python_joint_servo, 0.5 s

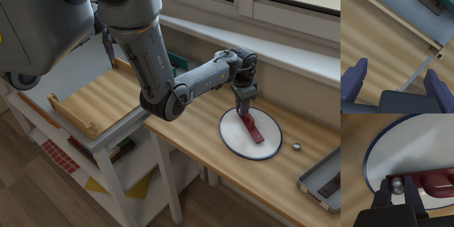R joints 6 -1 17 73 16 -78 19, 429 -364 831, 0 0 -100, -78 -63 0, 24. L joints 8 -3 -20 93 0 -102 21, 454 92 982, 0 0 -100, 0 -100 0, 94. Torso joints 634. Base. Camera -420 -546 1643, 64 36 -68, 37 -92 -14
right.servo_j([0.104, -0.025, 0.302, 1.279, 0.274, -1.367, 0.325])
right.gripper.move(0.024)
left.servo_j([0.141, -0.052, -0.351, 1.629, -0.005, -1.779, 0.359])
left.gripper.move(0.094)
torso.move(0.634)
base.move(0.000, 0.000, 0.000)

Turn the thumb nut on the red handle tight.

right.servo_j([0.221, -0.139, 0.418, 1.197, 0.778, -1.265, 0.783])
right.gripper.move(0.000)
left.servo_j([0.140, -0.052, -0.350, 1.632, -0.005, -1.782, 0.359])
torso.move(0.633)
